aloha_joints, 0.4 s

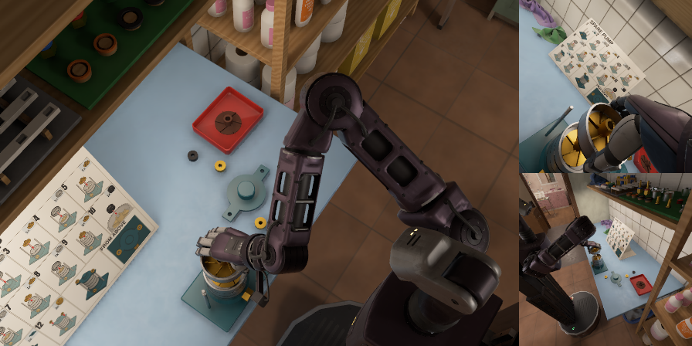R joints 119 8 -115 133 57 -73 122, 385 66 201, 7 1 -100, 97 22 7, 81, tips 12 -2 105, 19 95 100, 3 94 102, -10 92 101, -24 90 84. Torso joints 682. Base. Camera 160 277 1305, 24 -33 -91, -81 -59 1
[2.079, 0.142, -2.015, 2.314, 1.002, -1.268, 2.121, 1.00, 0.012, -0.002, 0.105, 0.019, 0.095, 0.100, 0.003, 0.094, 0.102, -0.010, 0.092, 0.101, -0.024, 0.090, 0.084, 0.682, 0.000, 0.000, 0.000]

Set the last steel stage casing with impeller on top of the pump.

[2.080, 0.104, -2.075, 2.323, 0.948, -1.250, 2.193, 0.85, 0.012, 0.029, 0.105, 0.016, 0.080, 0.104, 0.004, 0.081, 0.104, -0.009, 0.086, 0.103, -0.023, 0.090, 0.084, 0.682, 0.000, 0.000, 0.000]
